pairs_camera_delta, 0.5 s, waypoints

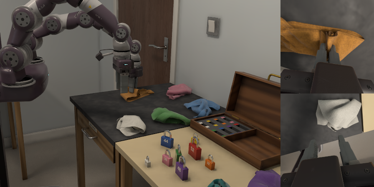R -74 -22 1295, -2 95 32, 35 30 -89, 50. L -39 -19 1669, -5 96 28, -64 18 -74, 9. Base. Camera 1363, 2 -95 -31

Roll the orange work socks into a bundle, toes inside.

R: position x=+0 y=+0 z=+0 | L: position x=+18 y=-8 z=+19 rotation rx=+5.4 ry=+1.6 rz=-4.4 grip=+30 | base forward=+0 left=+0 turn_left=+0.0
